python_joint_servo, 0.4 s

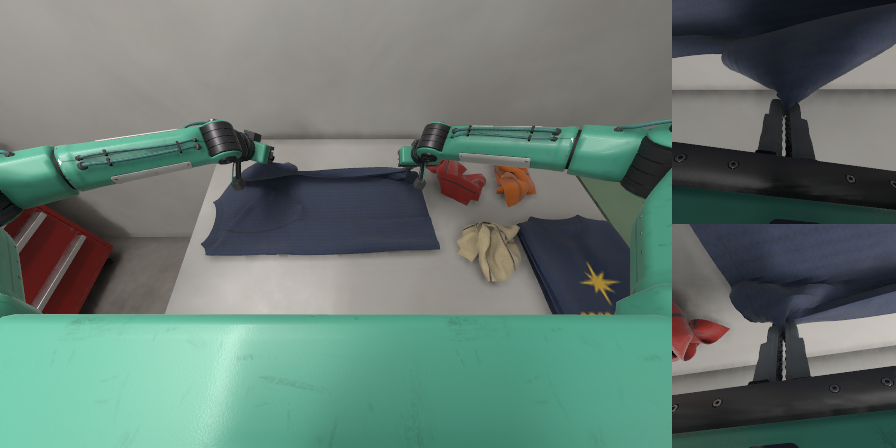R joints 85 41 -110 92 55 -52 68, 711 -238 868, 49 0 -87, -1 100 0, 5. L joints 78 50 -96 105 43 -48 54, 688 205 939, 64 -21 -74, 34 94 2, 5. Torso joints 676. Base. Head 0 58. Camera 125 0 1453, 53 0 -85, 0 -100 0
right.servo_j([1.475, 0.712, -1.916, 1.603, 0.954, -0.902, 1.183])
right.gripper.move(0.005)
left.servo_j([1.361, 0.865, -1.670, 1.835, 0.755, -0.836, 0.943])
left.gripper.move(0.005)
torso.move(0.676)
base.move(0.000, 0.000, 0.000)
head.move(0.001, 1.011)

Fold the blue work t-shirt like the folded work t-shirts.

right.servo_j([1.434, 0.759, -1.913, 1.700, 0.743, -0.900, 1.334])
right.gripper.move(0.006)
left.servo_j([1.301, 0.927, -1.675, 1.972, 0.604, -0.870, 1.057])
left.gripper.move(0.006)
torso.move(0.677)
